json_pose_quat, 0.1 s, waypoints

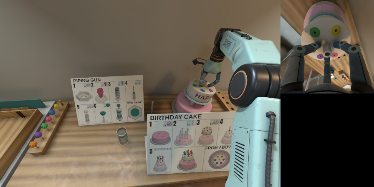R 555 -227 1038, 1 0 -100, 42 -91 1, 37, tips 0 -27 147, 23 13 146, -22 13 146. Base. Head -6 42. Camera 60 202 1445, 73 -7 -67, -10 -100 0
{"arm": {"position": [0.555, -0.227, 1.038], "rotation": [0.003, 0.976, 0.217, 0.006], "gripper": 0.037, "thumb": [0.000, -0.027, 0.147], "index": [0.023, 0.013, 0.146], "middle": [-0.022, 0.013, 0.146]}, "base": [0.000, 0.000, 0.000], "head": [-0.098, 0.740]}

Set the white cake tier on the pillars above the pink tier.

{"arm": {"rotation": [0.002, 0.975, 0.220, 0.007], "gripper": 0.027, "thumb": [0.000, -0.021, 0.146], "index": [0.019, 0.011, 0.146], "middle": [-0.019, 0.011, 0.147]}}
